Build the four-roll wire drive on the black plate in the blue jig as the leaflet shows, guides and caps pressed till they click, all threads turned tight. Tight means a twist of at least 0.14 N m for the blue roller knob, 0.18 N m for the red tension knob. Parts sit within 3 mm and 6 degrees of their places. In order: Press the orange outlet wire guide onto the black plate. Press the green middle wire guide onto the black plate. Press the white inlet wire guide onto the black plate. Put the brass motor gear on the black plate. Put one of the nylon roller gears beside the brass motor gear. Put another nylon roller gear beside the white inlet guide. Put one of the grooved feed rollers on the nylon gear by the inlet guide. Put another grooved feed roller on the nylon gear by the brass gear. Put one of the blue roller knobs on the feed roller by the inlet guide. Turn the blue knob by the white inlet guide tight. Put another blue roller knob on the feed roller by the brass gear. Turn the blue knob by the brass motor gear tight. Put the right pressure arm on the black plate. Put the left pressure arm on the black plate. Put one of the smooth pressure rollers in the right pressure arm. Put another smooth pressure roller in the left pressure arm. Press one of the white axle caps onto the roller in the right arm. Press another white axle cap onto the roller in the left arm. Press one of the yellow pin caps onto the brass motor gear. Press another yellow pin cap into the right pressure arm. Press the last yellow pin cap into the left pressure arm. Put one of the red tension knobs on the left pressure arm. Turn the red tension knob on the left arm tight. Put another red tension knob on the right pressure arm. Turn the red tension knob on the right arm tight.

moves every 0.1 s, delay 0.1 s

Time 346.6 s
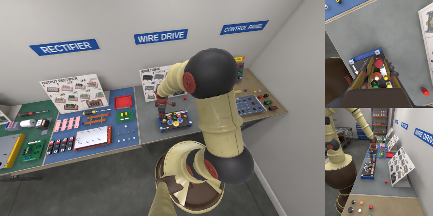C559 R501696352500600500501500600034e528542295

R501499499500447500500
R501498500500447500500
R501498500501447500500
R501498499501447501500
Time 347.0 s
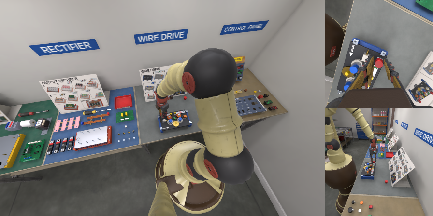C559 R502696352500600500431500573034e527542295

R501499498500447501500
R501499499500448500500
R501499500500455500500
R501498500500463500500
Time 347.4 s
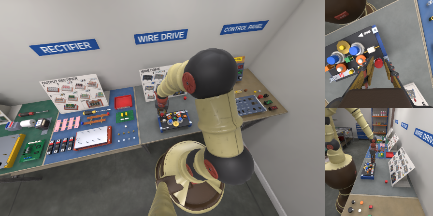C559 R501696352500600500400500506034e527542295

R502498499500478500500
R502498499500491500500
hold
hold
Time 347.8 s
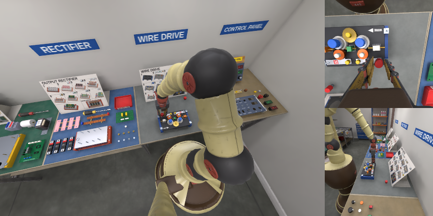C559 R502696352500600500402500478034e528542295

R501499499500501500483
hold
hold
hold
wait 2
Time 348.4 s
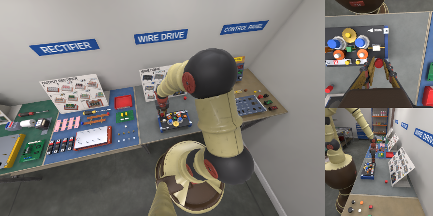C559 R502696352500600500402500479026e527542295

hold
hold
hold
R501498499500510500500
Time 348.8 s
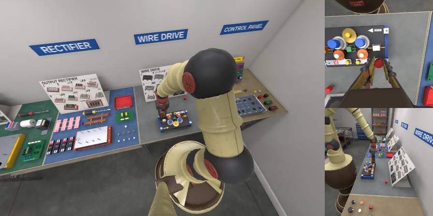C559 R502696352500600500402500479025e527542295

R501498499500524500500
R501498499500539500500
R501498499500549500500
R501498499500554500500
